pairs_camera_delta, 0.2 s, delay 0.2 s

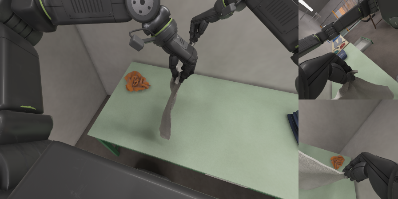R 175 -231 468, -6 63 78, -71 -58 41, 0, tips 12 41 103, 19 44 106, 2 41 105, -10 38 102, -23 40 91. L 91 -64 349, 9 61 79, -94 -21 26, 2, tips 14 -29 106, 18 -44 106, 4 -43 106, -11 -39 103, -23 -40 92. Base. Head 17 54. Camera 1586, 1 -58 -81

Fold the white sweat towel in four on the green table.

R: position x=+10 y=-1 z=+4 rotation rx=-0.1 ry=-0.3 rz=+0.2 thumb thumb_x=+6 thumb_y=+33 thumb_z=-23 index index_x=-5 index_y=-25 index_z=-13 middle middle_x=+3 middle_y=-11 middle_z=-7 ring ring_x=+0 ring_y=+0 ring_z=+0 little little_x=+0 little_y=+0 little_z=+0 | L: position x=+9 y=-1 z=+3 rotation rx=-0.2 ry=-0.6 rz=+0.5 grip=-2 thumb thumb_x=+5 thumb_y=-42 thumb_z=-25 index index_x=-3 index_y=+25 index_z=-13 middle middle_x=+0 middle_y=+13 middle_z=-8 ring ring_x=+0 ring_y=+2 ring_z=-1 little little_x=+0 little_y=+0 little_z=+0 | base forward=+51 left=-70 turn_left=+0.2
